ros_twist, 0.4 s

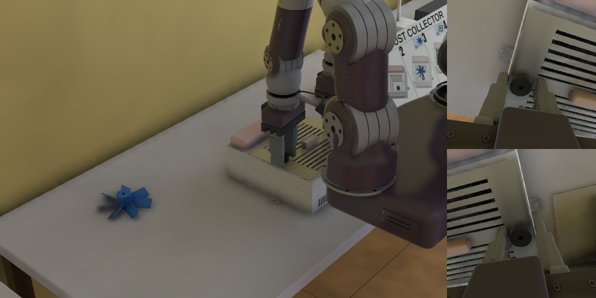R 310 -99 102, 1 0 -100, -6 -100 0, 36. L 309 90 103, 0 0 -100, 11 -99 0, 36. Base. Camera -544 1143 924, 60 -62 -51, -73 -68 -4

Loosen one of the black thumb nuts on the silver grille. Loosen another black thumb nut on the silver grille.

right_twist: {linear: {x: 0.002, y: 0.000, z: 0.002}, angular: {x: 0.02, y: 0.02, z: -2.15}}
right_gripper: {position: 0.036}
left_twist: {linear: {x: 0.002, y: 0.000, z: -0.001}, angular: {x: 0.01, y: -0.01, z: -2.17}}
left_gripper: {position: 0.036}
cmd_vel: {linear: {x: 0.000, y: 0.000}, angular: {z: 0.000}}
